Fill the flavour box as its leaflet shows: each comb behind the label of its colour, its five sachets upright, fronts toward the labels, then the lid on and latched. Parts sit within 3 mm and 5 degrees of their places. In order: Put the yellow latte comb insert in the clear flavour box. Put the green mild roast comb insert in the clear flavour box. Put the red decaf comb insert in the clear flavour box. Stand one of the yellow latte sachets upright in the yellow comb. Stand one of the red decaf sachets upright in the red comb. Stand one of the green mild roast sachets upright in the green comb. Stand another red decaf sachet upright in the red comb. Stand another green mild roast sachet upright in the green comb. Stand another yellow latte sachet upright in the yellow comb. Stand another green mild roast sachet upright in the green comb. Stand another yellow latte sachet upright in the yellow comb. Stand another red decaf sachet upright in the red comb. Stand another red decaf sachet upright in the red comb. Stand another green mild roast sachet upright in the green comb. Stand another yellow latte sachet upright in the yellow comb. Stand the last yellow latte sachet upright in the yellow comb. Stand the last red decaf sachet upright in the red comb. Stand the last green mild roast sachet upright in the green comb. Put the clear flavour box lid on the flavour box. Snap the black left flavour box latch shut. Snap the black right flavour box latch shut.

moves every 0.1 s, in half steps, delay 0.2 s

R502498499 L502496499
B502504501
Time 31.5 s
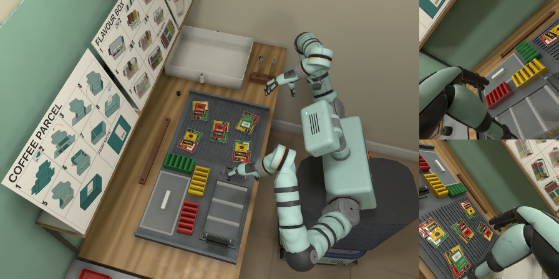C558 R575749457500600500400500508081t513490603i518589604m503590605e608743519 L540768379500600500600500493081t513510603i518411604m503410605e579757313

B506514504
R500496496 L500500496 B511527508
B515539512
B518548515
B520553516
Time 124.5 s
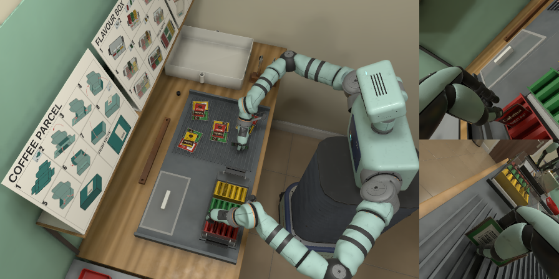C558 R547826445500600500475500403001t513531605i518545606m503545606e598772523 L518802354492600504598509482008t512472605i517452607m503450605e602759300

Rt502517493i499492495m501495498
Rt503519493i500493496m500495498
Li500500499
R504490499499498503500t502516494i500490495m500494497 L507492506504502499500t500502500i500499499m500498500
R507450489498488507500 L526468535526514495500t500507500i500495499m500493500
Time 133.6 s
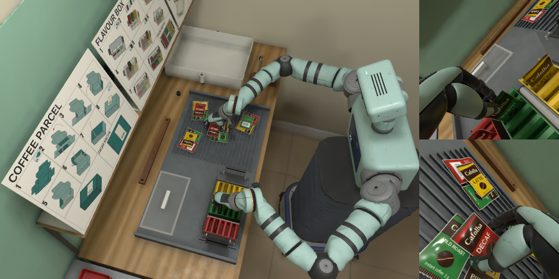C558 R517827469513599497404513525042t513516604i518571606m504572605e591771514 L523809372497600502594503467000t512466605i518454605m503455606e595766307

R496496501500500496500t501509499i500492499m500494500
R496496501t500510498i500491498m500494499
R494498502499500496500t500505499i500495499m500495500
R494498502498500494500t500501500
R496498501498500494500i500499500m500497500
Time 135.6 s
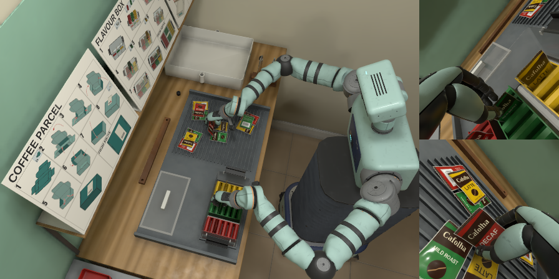C558 R515825470500600500403500526010t513530605i518553606m504553606e592771515 L523809372496600500594504467010t512472605i518449605m503449606e595767307

Rt500504500i500494500m500495500 L503440501
Ri500493500m500494500 L502442499
Rt500500499i500499500m500496500 L502464499
Rt501508497i500495497m500498498 L503486501
Rt501515494i499492496m500498497
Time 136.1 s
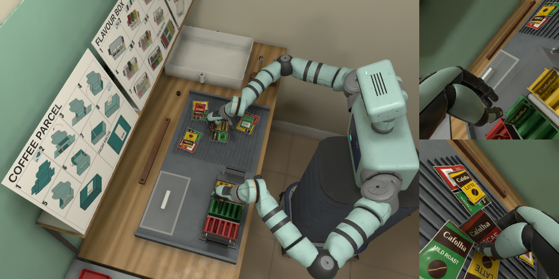C558 R515825470500600500403500526001t513533605i518546606m504546606e592771515 L523796372496600500594504467010t512472604i518450605m503450605e595760307

Rt502519492i499489495m500497497
R501488497499498503500t502517493m500496498 L498492505504500499500t500503500i500496500m500496500
R498454488495498504500m500495498 L481474530523496498500t500506500i500494500m500494500
R495422474488496509500 L466456558544492498500i500494500m500494500
R485418448478492517500 L458448569554490497500
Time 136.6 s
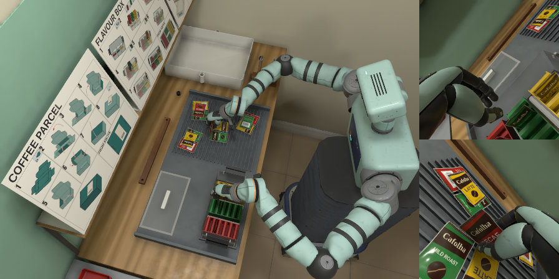C558 R515824469499600499403500525000t513535604i518546605m504547605e592771516 L522794374497600503595504468012t512473604i518448605m503448605e594759308

R478428423467488521500e491492486 L456446572556488496500
R473434412462486525500e489502481 L456446572559488497500
R473436410461486527500e490512478 L456448572559488497500
R473438410459486528500e489520472 L456450572557488498500
R473438412459486528500e487522466 L461454572553490499500
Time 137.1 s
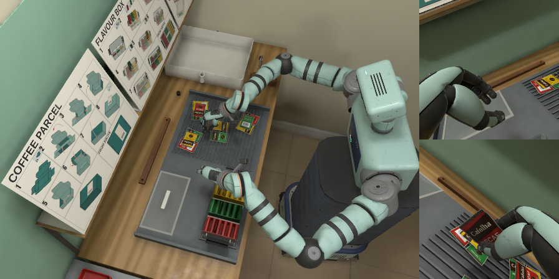C558 R508802448481593470402486516000t513535604i518546605m503547605e590767512 L509779396498583556598513484022t512478604i518443605m503443605e586765319

R473438410459484528500 L471478571540492500500
R475444415463486527500 L481504565525494499500
R487464447477492517500 L493508539513496501500
R497486482
R504494499496500501500
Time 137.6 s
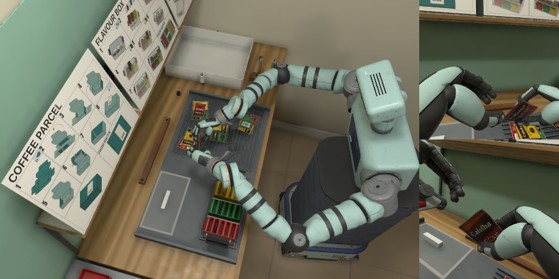C558 R500788425469574440405470512000t513535604i518546605m503547605e587773503 L501775413495562579599515494022t512478604i518443605m503443605e581772331

L504496500500500500500
R503498501
hold
hold
L503496501
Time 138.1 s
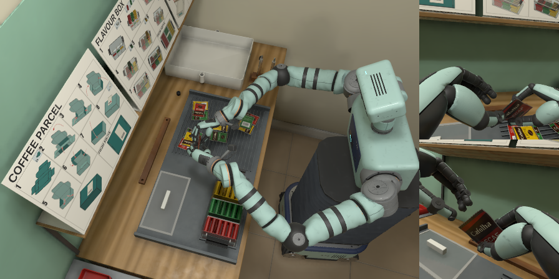C558 R500787425468572439406469512000t513535604i518546605m503547605e587773503 L501775413495561579599515495022t512478604i518443605m503443605e581772331

L504498505500498504500t500495500i500505500m500505500
L507502512499494509500
L507508519500492511500e500510506
L503514525t500496500i500505500m500505500
L501514525t500497500i500505500m500505500
L500510517t500497500i500505500m500505500
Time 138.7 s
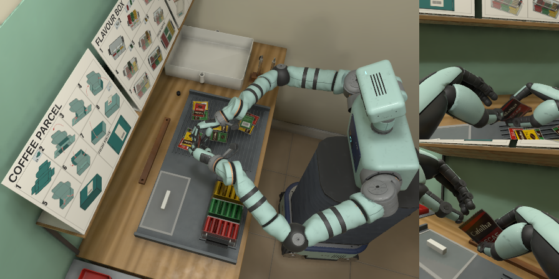C558 R500787425468572439406469512000t513535604i518546605m503547605e587773503 L501776416489561578598520498013t512474604i518448605m503448605e581773331

L501504508t500496500i500505500m500505500
Lt500496500i500505500m500505500
L504496500t500496500i500505500m500505500
Lt501500500i500503500m500501500
Lt501496498i500503498m500501499
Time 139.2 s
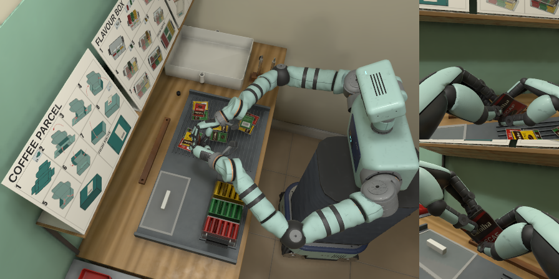C558 R500788425468573439406469512000t513535604i518546605m503547605e587773503 L501779420488561578598521499002t513469604i518454606m503455605e580775334

Lt501492497i499505497m500502498
Li499504497
Lt501490497i500504498m500503499
hold
L504496500i500505498
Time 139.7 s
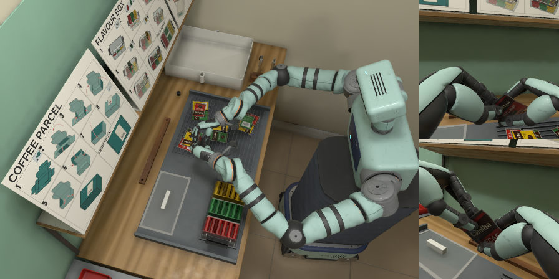C558 R500788425468572439406469512000t513535604i518546605m503547605e587773503 L501779419488561578598521499000t513469604i517458606m503456605e580775334

hold
hold
Rt501512496i499492497
R502496499t500504499i500497499m500498499
R502494499t500499500i500501500m500501500 L504494500
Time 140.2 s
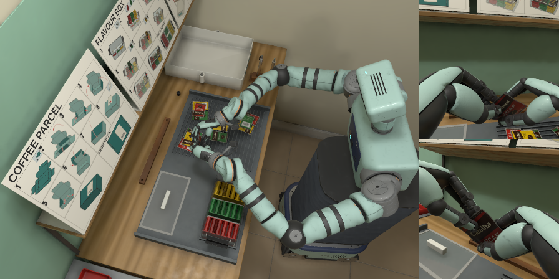C558 R500787425468572439406469512000t513535604i518546605m503547605e587773503 L501779419488561578598521499000t513468604i518457605m503456605e580775334

Rt500499500m500502500
R503494501t500499500i500502500m500502500 L504494500
Rt500498500i500503500m500503500 L504492499
R502498506t500494500i500506500m500506500 L504488494
R501502515t501487499i500511500m500511500 L505480485
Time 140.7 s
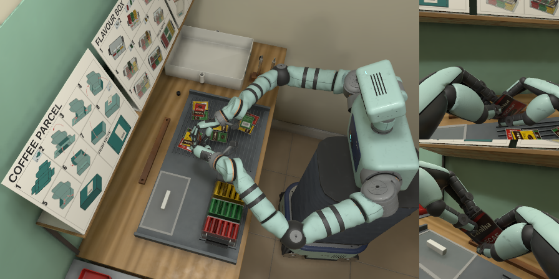C558 R500787425468573439406469512003t512532605i518547605m503549605e587773503 L501778419488561578598521499000t513468604i518457605m503456605e580775333

R500508530t500483500i500515500m500514500 L508462469
R499512543501498502500t500481500i500518500m500515500 L510448452
R504516550505492502500t500484500i500515500m500514500 L513442444
R508522550513482501500 L517442436496502500500
R519526540523466500500 L529460419484504497500
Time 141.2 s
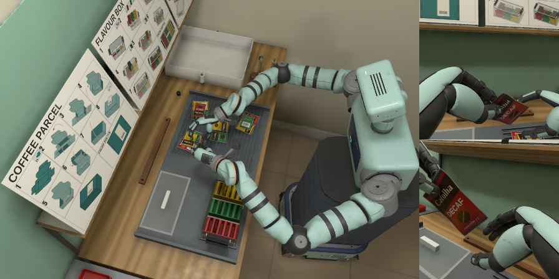C558 R499790434469573439406468509043t512512605i518568606m503567605e589773509 L503768409488561578598521499000t513468604i518457605m503456605e583769326

R527526533530454501500 L542480401473506495500
R530524529535450502500 L549488392466506496500
R531522527536448504500 L550492389464508494500t500492497m501504498
R535524525535446502500 L550500389461508493500
R535526525535446502500 L550512394461508493500
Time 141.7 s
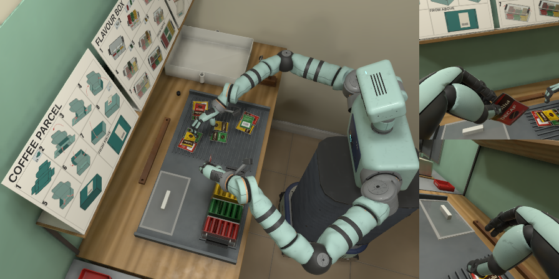C558 R505798443487587452410470469053t513507604i518572605m503572605e591764515 L512763385492576564598518491000t513468604i518457605m503456605e591760312

R534528523535446502500 L546534401461508493500
R534528523535446502500 L542554407461508493500
R535528525537446501500 L539572417461508493500
R535528525537446501500 L534584430463506492500
R533530524535450502500 L522584456476504494500
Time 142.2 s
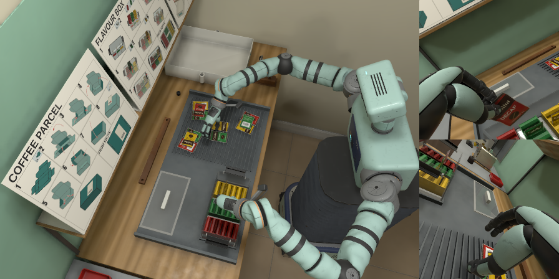C558 R515808452503599484443488419053t513507604i518572605m503572605e590767513 L525775355500595531597507479000t513468604i518457605m504456605e608753296

R531536520530454501500 L512578481489502498500
R523548515522468500500 L506574493
R514552510513482501500 L504566499
R508534504506492500500 L503538501
hold
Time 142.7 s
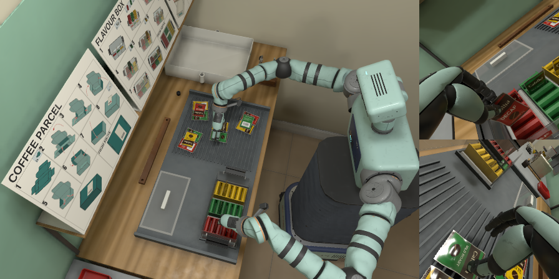C558 R521819457503600507473508404053t513507604i518572605m503572605e589769510 L528795348503598520597502477000t513468604i518457605m504456605e612757294

hold
hold
hold
hold
L501498502
hold
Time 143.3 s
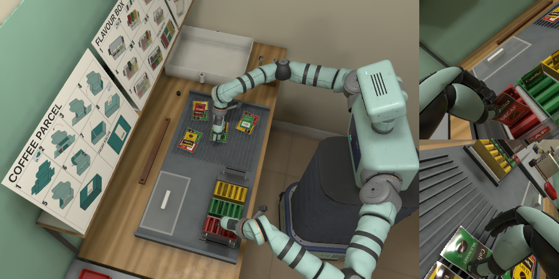C558 R522822457503600509475510404053t513507604i518572605m503572605e589771509 L528799348503598520597502477000t513468604i518457605m504456605e612759294

L501496502
hold
hold
R503508503503500501500 L504504500501502508500
R503520503504500500500 L504510500504502516500
R503520501 L504514499502502512500
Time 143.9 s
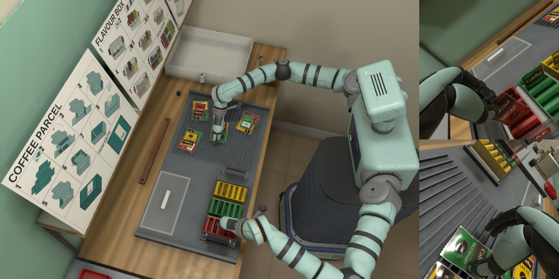C558 R521822457503600509475510404053t513507604i518572605m503572605e589771509 L528799348502598520597503476000t513468604i518457605m504456605e612759294

R503514503 L502514499
R503512507 L502508499496500501500
R504510511 L502502499494500502500
R505504509
hold
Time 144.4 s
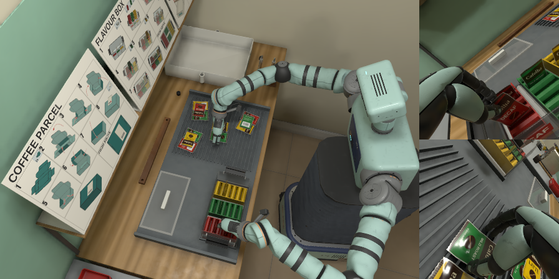C558 R522827458503599511475511404053t513507604i518572605m503572605e589773508 L528803348495598519596510475000t513468604i518457605m504456605e614761292

hold
hold
R502498499t500507500i500495500m500494500 L502496499498498501500
R500498496t500511500i500489500m500489500 L502498499
R502498493t500505500i500498500m500499500 L503502501496500501500
R502498495503500501500t500509499i499495499m500498499 L504506505496500500500
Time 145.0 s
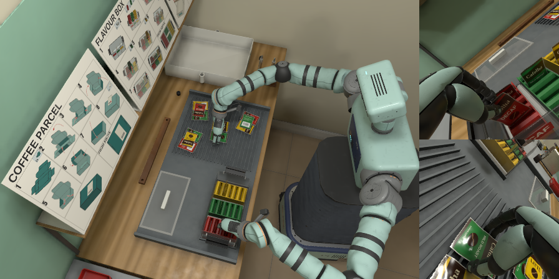C558 R522828459503599511475511404052t513507604i518571605m503572605e589774509 L528803348495598518596510476000t513468604i518457605m504456605e614761292

R502496495504500500500t501515498i499492499m501496499e491490486 L505506509492500501500
R500496494504500499500t501518497i499489498m501493499 L504506511489500504500
R500498494504500499500 L505512513485500506500
R502498493504500499500t500505499i500496499m500496499 L506520515484500504500
Rt500498501i500500501m500498500 L505524513484500504500
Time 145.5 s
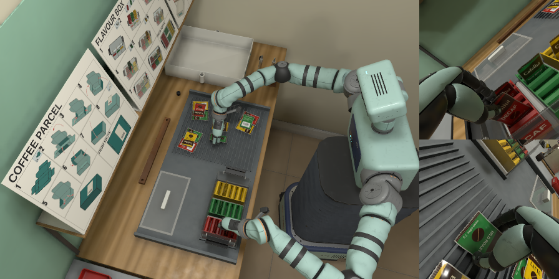C558 R521828457503599514475514404022t513526603i517558604m504562605e588772506 L528805349493599511596510475000t513468604i518457605m504456605e613763293

Rt500498501m500498500 L505522513488500502500
Rt500499501i500500501 L503512507493500503500
Rt500497500i500501500
Rt500496501m500500501 L503496501500500500500
Ri500502500
